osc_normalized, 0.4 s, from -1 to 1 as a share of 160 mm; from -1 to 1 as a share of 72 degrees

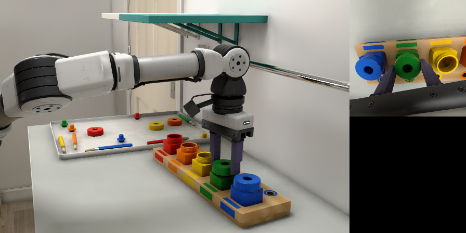R 752 -314 80, 0 0 -100, -26 97 0, 52. Base. Camera 355 -1025 402, 35 90 -26, 93 -36 1

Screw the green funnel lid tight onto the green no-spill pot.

[-0.001, 0.002, 0.000, 0.001, -0.002, 0.000, -0.21, 0.000, 0.000, 0.000]
